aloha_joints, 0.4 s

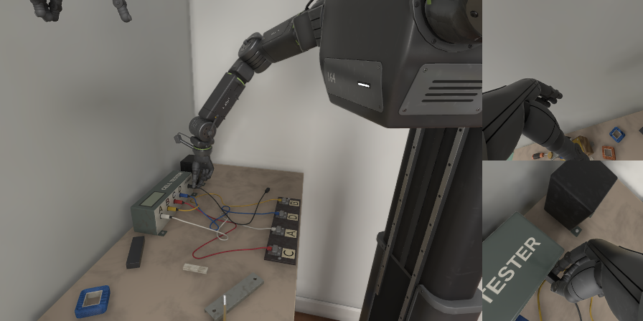R joints 67 66 -119 86 -109 40 -35, 414 -423 52, 26 49 -83, -25 -80 -54, 4, tips 13 31 104, 23 49 106, 4 45 105, -8 36 47, -19 35 43. L joints 135 15 -113 100 94 -68 82, 511 -15 531, 0 0 -100, -100 0 0, 81, tips 13 10 103, 18 -89 104, 3 -90 105, -11 -90 102, -24 -88 86. Torso joints 910. Base. Camera 336 434 487, -9 -92 -37, -100 9 1
[2.354, 0.264, -1.978, 1.743, 1.644, -1.185, 1.437, 1.00, 0.013, 0.010, 0.103, 0.018, -0.089, 0.104, 0.003, -0.090, 0.105, -0.011, -0.090, 0.102, -0.024, -0.088, 0.086, 1.169, 1.154, -2.071, 1.498, -1.903, 0.698, -0.614, 0.04, 0.013, 0.031, 0.104, 0.023, 0.049, 0.106, 0.004, 0.045, 0.105, -0.008, 0.036, 0.047, -0.019, 0.035, 0.043, 0.910, 0.000, 0.000, 0.000]

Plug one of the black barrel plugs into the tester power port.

[2.353, 0.261, -1.977, 1.740, 1.645, -1.185, 1.437, 1.00, 0.013, 0.010, 0.103, 0.018, -0.089, 0.104, 0.003, -0.090, 0.105, -0.011, -0.090, 0.102, -0.024, -0.088, 0.086, 1.176, 1.175, -2.071, 1.513, -1.903, 0.701, -0.626, 0.30, 0.013, 0.020, 0.105, 0.021, 0.057, 0.106, 0.005, 0.058, 0.105, -0.009, 0.034, 0.054, -0.018, 0.033, 0.047, 0.910, 0.000, 0.000, 0.000]
